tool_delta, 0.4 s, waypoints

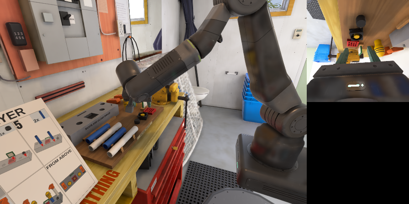R -61 290 653, 9 76 65, -99 0 13, 58. Base. Camera 376, -1 39 92, 100 3 0

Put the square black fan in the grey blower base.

R529499532501499501500 B500500500
